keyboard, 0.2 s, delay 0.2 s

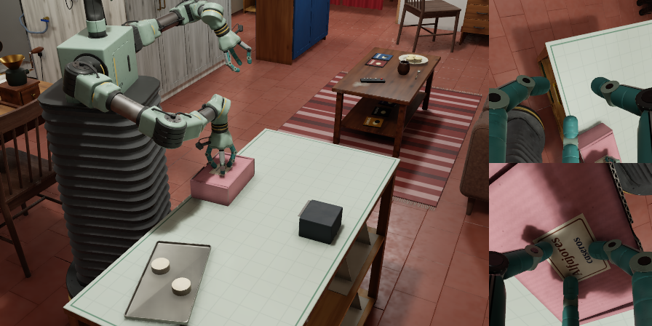R -96 1008 1713, 2 100 -1, -10 1 100, 43, tips 0 -30 146, 26 15 146, -25 15 146. L -21 761 2122, 47 88 5, 87 -45 -20, 50, tips 0 33 146, 29 -16 147, -29 -17 147. Base. Camera 1097, -1 50 86, 100 1 0

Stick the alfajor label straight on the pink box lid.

R> d25 r3 s11 L> d1
